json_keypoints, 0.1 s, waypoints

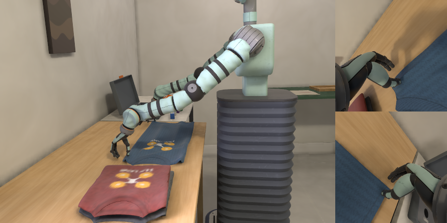R 589 -318 29, -17 0 -99, 99 0 -17, 34, tips 12 16 104, 18 63 105, 3 63 105. L 590 300 29, -17 0 -99, -99 0 17, 34, tips 12 -16 105, 18 -63 105, 3 -63 105. Base. Camera 169 1519 517, 16 -96 -22, -99 -16 -3
{"right": {"points": [608.8, -318.5, 147.8, 562.3, -318.2, 34.0, 615.4, -318.2, 25.0], "thumb": [12.2, 16.3, 104.4], "index": [17.7, 62.6, 105.3], "middle": [3.5, 62.9, 105.4]}, "left": {"points": [610.6, 299.9, 147.1, 563.6, 300.0, 33.4, 617.3, 299.9, 24.3], "thumb": [12.4, -16.0, 104.5], "index": [18.0, -62.9, 105.3], "middle": [3.0, -63.1, 105.0]}, "base": [0.0, 0.0, 0.000]}

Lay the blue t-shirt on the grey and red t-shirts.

{"right": {"points": [616.0, -318.6, 152.7, 565.6, -318.3, 39.9, 623.1, -318.3, 29.4], "thumb": [12.2, 11.2, 104.4], "index": [17.7, 67.7, 105.3], "middle": [3.5, 66.9, 105.4]}, "left": {"points": [617.9, 300.0, 151.2, 567.0, 300.5, 38.6, 625.3, 300.3, 27.8], "thumb": [12.4, -10.9, 104.5], "index": [18.0, -67.7, 105.2], "middle": [3.0, -67.9, 105.0]}, "base": [0.0, -0.1, 0.001]}
